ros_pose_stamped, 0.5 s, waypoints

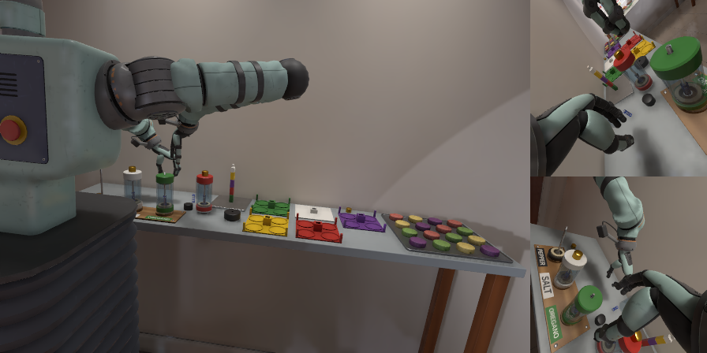R 372 -144 1051, -2 9 -100, 87 49 3, 68, tips 12 -1 104, 20 80 105, 6 80 105. L 493 -63 957, -1 0 -100, -30 96 0, 22, tips 13 -22 104, 20 -57 106, 6 -57 105. Base. Camera -521 -509 1244, 97 9 -24, 11 -99 8
right_pose: {position: {x: 0.3721, y: -0.1440, z: 1.0512}, orientation: {x: -0.502, y: -0.863, z: -0.037, w: 0.031}}
right_gripper: {position: 0.0684}
right_thumb: {thumb_x: 0.0123, thumb_y: -0.0012, thumb_z: 0.1044}
right_index: {index_x: 0.0200, index_y: 0.0798, index_z: 0.1054}
right_middle: {middle_x: 0.0056, middle_y: 0.0797, middle_z: 0.1053}
left_pose: {position: {x: 0.4935, y: -0.0631, z: 0.9566}, orientation: {x: 0.150, y: -0.989, z: -0.001, w: 0.005}}
left_gripper: {position: 0.0219}
left_thumb: {thumb_x: 0.0129, thumb_y: -0.0222, thumb_z: 0.1044}
left_index: {index_x: 0.0197, index_y: -0.0566, index_z: 0.1056}
left_middle: {middle_x: 0.0055, middle_y: -0.0567, middle_z: 0.1050}
base: {forward: 0.0000, left: 0.0000, turn_left: 0.000}

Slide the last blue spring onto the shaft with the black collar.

right_pose: {position: {x: 0.3701, y: -0.2528, z: 1.0473}, orientation: {x: -0.423, y: -0.906, z: -0.001, w: -0.001}}
right_thumb: {thumb_x: 0.0124, thumb_y: -0.0012, thumb_z: 0.1044}
right_index: {index_x: 0.0200, index_y: 0.0793, index_z: 0.1053}
right_middle: {middle_x: 0.0055, middle_y: 0.0791, middle_z: 0.1053}
left_pose: {position: {x: 0.5298, y: -0.1503, z: 0.9101}, orientation: {x: 0.152, y: -0.988, z: 0.002, w: 0.000}}
left_gripper: {position: 0.0227}
left_thumb: {thumb_x: 0.0130, thumb_y: -0.0212, thumb_z: 0.1048}
left_index: {index_x: 0.0196, index_y: -0.0571, index_z: 0.1059}
left_middle: {middle_x: 0.0053, middle_y: -0.0564, middle_z: 0.1046}
base: {forward: 0.0000, left: -0.0002, turn_left: 0.000}
